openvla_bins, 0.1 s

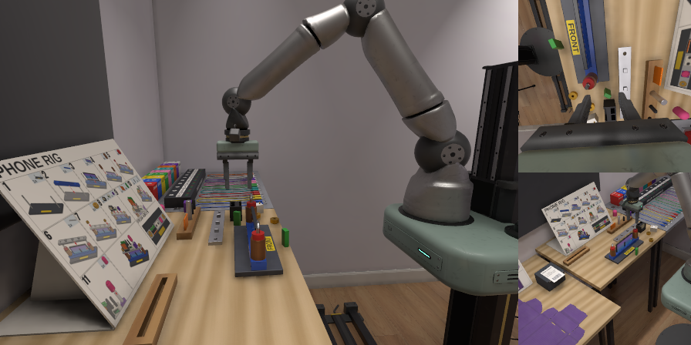R -58 33 801, 1 98 20, -100 2 -9, 50. Base. Camera 1129, -1 -98 -20

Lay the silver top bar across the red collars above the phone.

116 138 135 128 128 128 122 128 128 128
